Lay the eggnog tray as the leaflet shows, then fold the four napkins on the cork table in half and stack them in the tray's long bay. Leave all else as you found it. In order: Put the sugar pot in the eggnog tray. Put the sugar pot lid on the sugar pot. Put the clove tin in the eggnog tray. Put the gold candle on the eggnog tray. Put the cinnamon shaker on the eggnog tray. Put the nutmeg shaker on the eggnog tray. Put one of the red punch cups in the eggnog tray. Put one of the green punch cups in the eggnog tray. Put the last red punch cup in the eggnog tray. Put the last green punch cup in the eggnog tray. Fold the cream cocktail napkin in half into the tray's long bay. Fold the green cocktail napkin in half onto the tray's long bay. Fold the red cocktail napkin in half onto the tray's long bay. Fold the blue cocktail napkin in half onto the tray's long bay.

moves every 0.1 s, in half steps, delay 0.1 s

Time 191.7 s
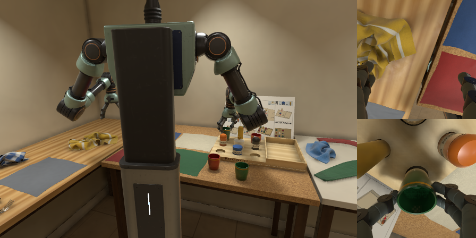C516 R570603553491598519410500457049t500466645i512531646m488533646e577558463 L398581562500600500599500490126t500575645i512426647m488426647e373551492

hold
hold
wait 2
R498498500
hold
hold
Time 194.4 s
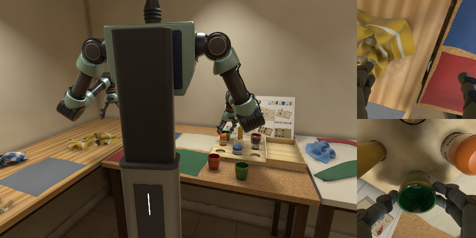C516 R570608552491598519410500457053t500464645i512533646m488535646e575560462 L398581562501600500599500490126t500575645i512426647m488426647e373551492

Rt500494500
hold
hold
Rt500499500
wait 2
R500490498
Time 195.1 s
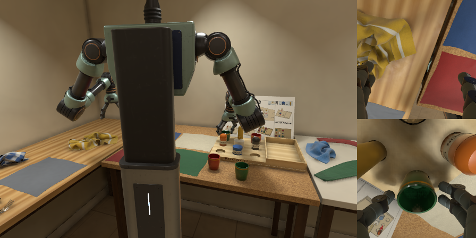C516 R570608552491598519410500457068t500457645i512542646m488542646e575560462 L398581562501600500599500490126t500575645i512426647m488426647e373551492

R500482498
R500472498
R500466498
R500466498
R499472498
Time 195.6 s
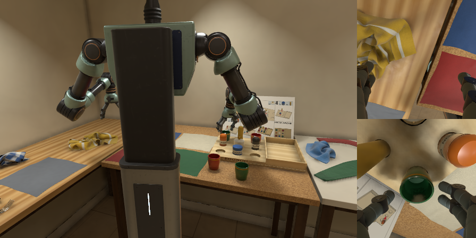C516 R570602552491598519410500457068t500457645i512542646m488542646e577558463 L398581562501600500599500490126t500575645i512426647m488426647e373551492

R500482498
hold
hold
hold
R499494498 L499494498
R499480498e498484501 L499480498e501484502
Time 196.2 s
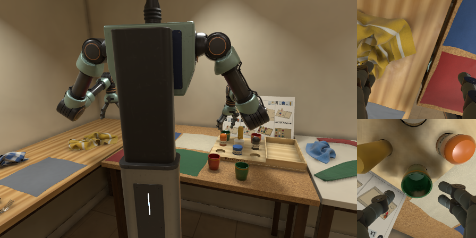C516 R570599552491598519410500457068t500457645i512542646m488542646e579557463 L398581562501600500599499490126t500575645i512426647m488426647e373551492

R500464498e498466501 L500464498e502466500
R500452498e500456502 L500450498e501456502
R500448498e503456503 L501448496e499456504
R500450498e501458504 L500450498e499458504
R500458498e500460502 L500458498e502460500
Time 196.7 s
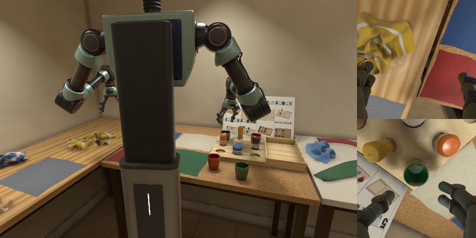C516 R570588552491598519410500457068t500457645i512542646m488542646e580549464 L398570562500600500599500490126t500575645i512426647m488426647e372542492

R500468498e494462500 L499468498e505464497
Re492478500 Le507478496
hold
L500498498
hold
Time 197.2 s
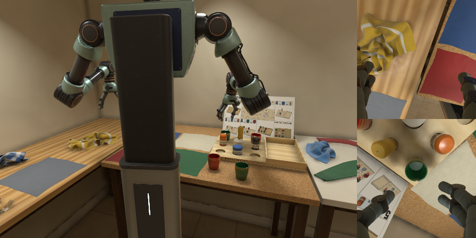C516 R570583552491598519410500457068t500457645i512542646m488542646e579541463 L398565561501600500599499490126t500575645i512426647m488426647e373535492

hold
hold
B492501495
B478503485
B463506474
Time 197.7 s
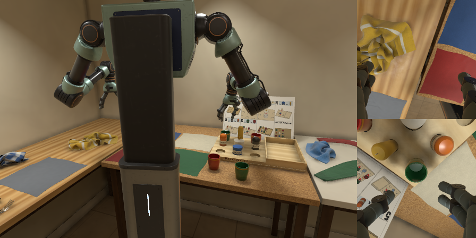C516 R571583550491598518409499458068t500457645i512542646m488542646e579541462 L399565562500600500599500489126t500575645i512426647m488426647e372535491

B451509466
B446510464
B448509465
B456507469
B469505478
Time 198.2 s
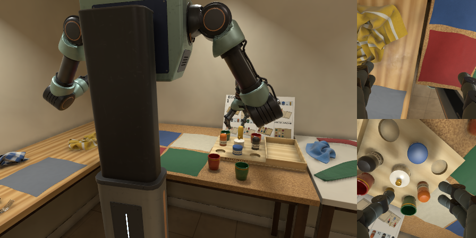C516 R574582509493598521405500469068t500457645i512542646m488542646e572541425 L405564542501600501597500476126t500575645i512426647m488426647e370534479

B485503488
hold
hold
hold
hold
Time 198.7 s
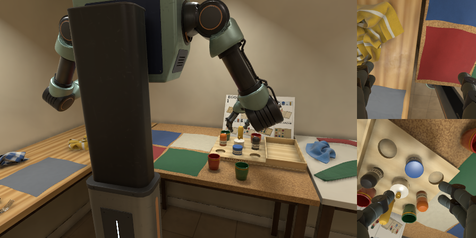C516 R575583503494598520404500472068t500457645i512542646m488542646e568541413 L407565541501600500596499473126t500575645i512426647m488426647e370535476

hold
hold
hold
hold
hold
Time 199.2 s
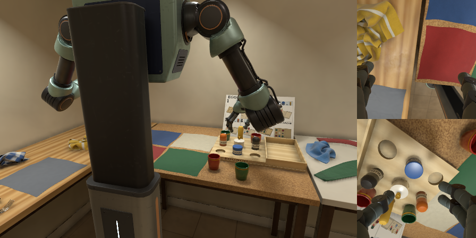C516 R575583502494598520404500472068t500457645i512542646m488542646e569541413 L406564540501600500596500473126t500575645i512426647m488426647e369535476

R493502494498500500500t500499500i500502500m500502500
R484504483t500495500i500505500m500505500
R471508476496500499500
R462512470495498497500
R453516466493498496500
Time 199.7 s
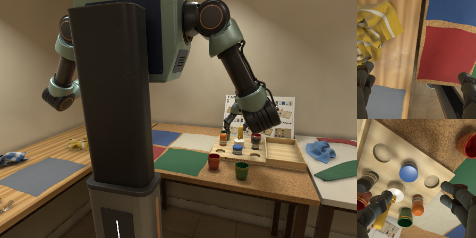C516 R570584499495598518404500472076t500453645i512546646m488546646e566543412 L407565540501600500596500473126t500575645i512426647m488426647e369535476

R448520462490500498500
R442522459488500497500
R441522456489498495500
R441522454491498496500
R441522456490498498500
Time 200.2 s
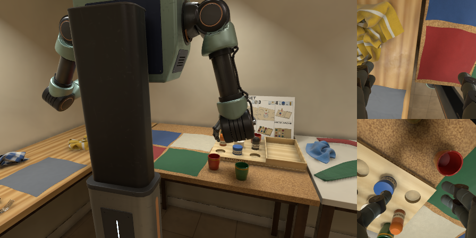C516 R555590489498600509404501471078t500452645i512547646m488547646e546549407 L407565540501600500596500473126t500575645i512426647m488426647e370535476

R445524457490498498500
R448530460490498498500
R460540471493500496500
R474546481
R490546489498500500500
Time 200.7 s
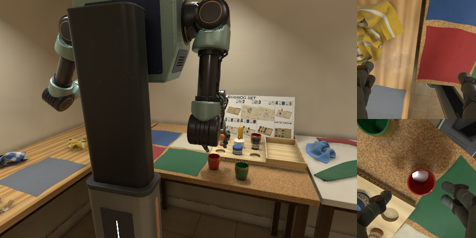C516 R542600479501600501405501470078t500452645i512547646m488547646e521550403 L406565540501600500596499473126t500575645i512426647m488426647e370535476

R500542494
R501538496
R500530498
R500520498
R500514498
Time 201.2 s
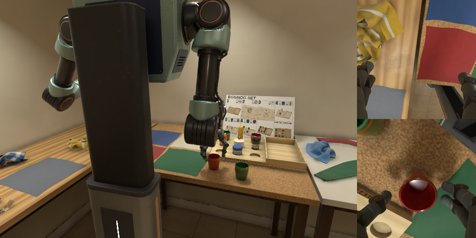C516 R541610478501600500405501470078t500452645i512547646m488547646e518550402 L407565540501600500596499473126t500575645i512426647m488426647e370535476

hold
hold
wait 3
R502500499
hold
hold
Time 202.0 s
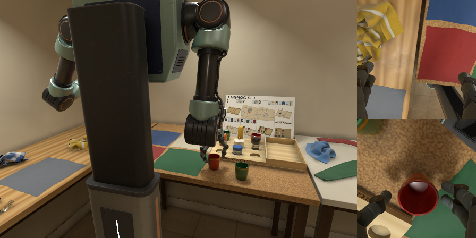C516 R541611478501600500405501470078t500452645i512547646m488547646e519550401 L406565540501600500596499473126t500575645i512426647m488426647e370535476

hold
Rt500506500i500495500m500495500
hold
Ri500495500m500495500
Rt500505500i500495500m500495500
Rt500505500i500495500m500495500
Ri500495500m500495500
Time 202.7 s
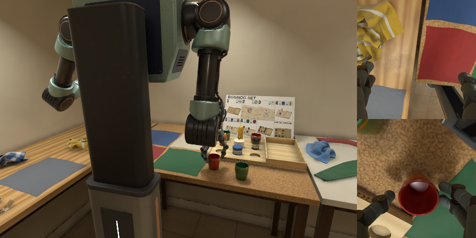C516 R541611478501600500405501470067t500458645i512542646m488541646e519550402 L406565540501600500596499473126t500575645i512426647m488426647e370535476

Rt500505500i500495500m500495500
Rt500505500i500495500m500495500
Rt500505500i500495500m500495500
Rt500505500i500495500m500495500
Rt500505500i500495500m500495500
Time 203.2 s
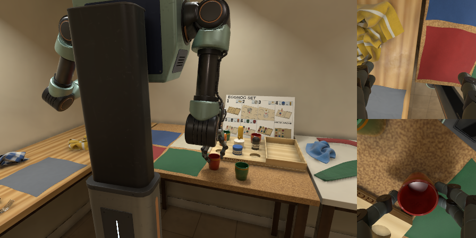C516 R541611478501600500405501470053t500465645i512535646m488535646e519550402 L406565540501600500596499473126t500575645i512426647m488426647e370535476

Rt500501500i500499500m500499500
Rt500504499i500497499m500497499
Rt500508498i500495499m500495499
Rt500510498i500494499m500493499
Ri500493499m500493499
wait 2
R501488496
R501476496
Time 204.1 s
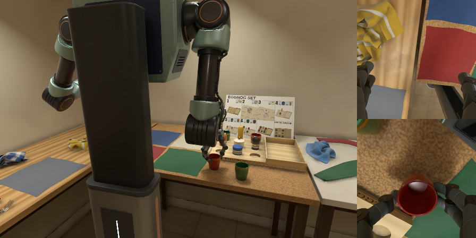C516 R541611478501600500405501470049t500467645i512533646m488533646e519550402 L406565540501600500596499473126t500575645i512426647m488426647e370535476

R500464498
R501456502
R511458523
R520468544
R528482561
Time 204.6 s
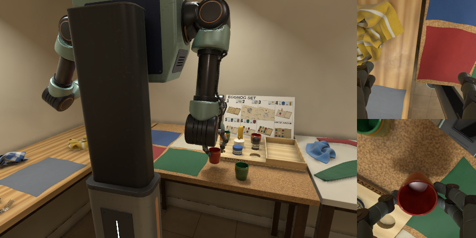C516 R542602480501600501405501470049t500467645i512533646m488533646e520550404 L406565540501600500596499473126t500575645i512426647m488426647e370535476

R531494567
R530498569
R529498565
R526496560
R524496553
